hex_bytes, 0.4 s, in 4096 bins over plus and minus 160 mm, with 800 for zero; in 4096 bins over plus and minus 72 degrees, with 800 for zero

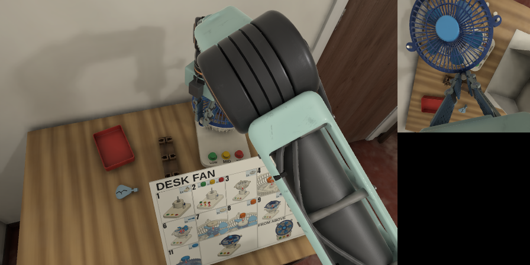R 40 631 509, 0 100 -1, 78 0 -63, 16. Base. Camera 807, 4 81 58, 100 -4 0

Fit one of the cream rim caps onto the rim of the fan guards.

7FC7FA8E9800800800FFF800800800
